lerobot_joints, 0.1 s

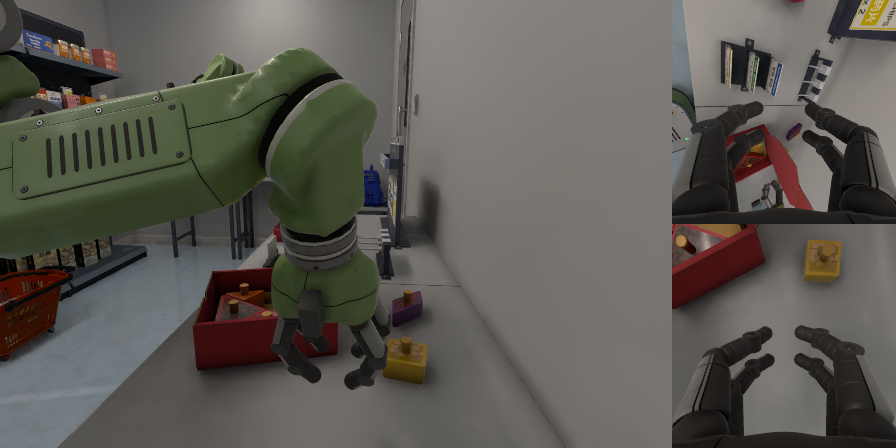R joints 0 -7 75 35 59 -115 63, 574 -111 859, 14 35 -93, 92 -38 0, 24, tips 18 -20 147, 18 20 147, -18 20 146, -18 -20 147. L joints 48 20 47 66 100 -155 -143, 524 505 1028, 50 -19 -85, 87 3 50, 46, tips 18 31 146, 18 -31 146, -18 -31 146, -18 31 146. Torso joints 668. Base. Camera 518 -447 1083, 16 96 -23, 99 -16 1
{"right_j1.pos": 0.4, "right_j2.pos": -6.5, "right_j3.pos": 74.9, "right_j4.pos": 34.5, "right_j5.pos": 59.0, "right_j6.pos": -115.1, "right_j7.pos": 63.3, "right_grip.pos": 19, "right_thumb_x.pos": 18.4, "right_thumb_y.pos": -20.1, "right_thumb_z.pos": 146.6, "right_index_x.pos": 18.4, "right_index_y.pos": 20.1, "right_index_z.pos": 146.7, "right_middle_x.pos": -18.4, "right_middle_y.pos": 20.0, "right_middle_z.pos": 146.4, "right_ring_x.pos": -18.4, "right_ring_y.pos": -20.0, "right_ring_z.pos": 146.6, "left_j1.pos": 48.0, "left_j2.pos": 19.8, "left_j3.pos": 46.9, "left_j4.pos": 66.0, "left_j5.pos": 99.6, "left_j6.pos": -155.3, "left_j7.pos": -143.4, "left_grip.pos": 36, "left_thumb_x.pos": 18.4, "left_thumb_y.pos": 30.6, "left_thumb_z.pos": 146.2, "left_index_x.pos": 18.4, "left_index_y.pos": -31.1, "left_index_z.pos": 146.4, "left_middle_x.pos": -18.4, "left_middle_y.pos": -31.1, "left_middle_z.pos": 146.4, "left_ring_x.pos": -18.4, "left_ring_y.pos": 31.2, "left_ring_z.pos": 146.4, "t1.pos": 668.1, "forward.pos": 0.0, "left.pos": 0.0, "turn_left.pos": 0.0}

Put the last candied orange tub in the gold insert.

{"right_j1.pos": 6.4, "right_j2.pos": -0.3, "right_j3.pos": 70.9, "right_j4.pos": 30.9, "right_j5.pos": 60.0, "right_j6.pos": -116.1, "right_j7.pos": 57.8, "right_grip.pos": 19, "right_thumb_x.pos": 18.4, "right_thumb_y.pos": -20.6, "right_thumb_z.pos": 146.5, "right_index_x.pos": 18.4, "right_index_y.pos": 20.0, "right_index_z.pos": 146.8, "right_middle_x.pos": -18.4, "right_middle_y.pos": 20.7, "right_middle_z.pos": 146.5, "right_ring_x.pos": -18.4, "right_ring_y.pos": -20.0, "right_ring_z.pos": 146.8, "left_j1.pos": 48.0, "left_j2.pos": 19.8, "left_j3.pos": 46.9, "left_j4.pos": 65.9, "left_j5.pos": 99.6, "left_j6.pos": -155.4, "left_j7.pos": -143.4, "left_grip.pos": 36, "left_thumb_x.pos": 18.4, "left_thumb_y.pos": 30.8, "left_thumb_z.pos": 146.3, "left_index_x.pos": 18.4, "left_index_y.pos": -30.5, "left_index_z.pos": 146.5, "left_middle_x.pos": -18.4, "left_middle_y.pos": -30.5, "left_middle_z.pos": 146.5, "left_ring_x.pos": -18.4, "left_ring_y.pos": 30.5, "left_ring_z.pos": 146.5, "t1.pos": 668.1, "forward.pos": 0.0, "left.pos": 0.1, "turn_left.pos": 0.0}
